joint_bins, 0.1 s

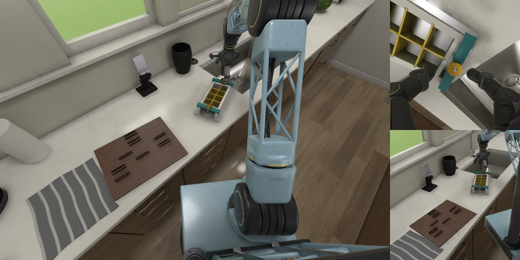R joints 6 40 1 84 0 56 -2, 820 -72 1031, 0 0 -100, 100 -6 0, 55, tips 0 -48 176, 30 124 157, 0 31 178, -30 125 157. Torso joints 536. Camera 11 196 1675, 55 -6 -83, -11 -99 0

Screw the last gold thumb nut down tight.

125 128 124 128 131 128 141 71 128 131 128 128 128 128 128 128 128 128 128 128 128
